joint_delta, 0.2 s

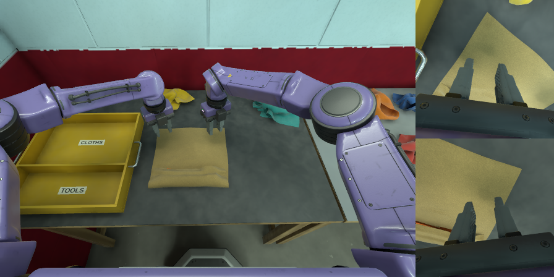R joints 100 4 57 58 97 87 -9, 575 -26 68, -11 2 -99, 47 -88 -6, 32. L joints 99 32 65 83 -54 -85 -80, 567 166 70, -1 0 -100, 47 -88 0, 36. Torso joints 733. Base. Head 0 54. Camera 123 0 639, 58 0 -81, 0 -100 0

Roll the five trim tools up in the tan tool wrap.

R488486495460494479617500 L457470540417496474345500 B500500500 E499499
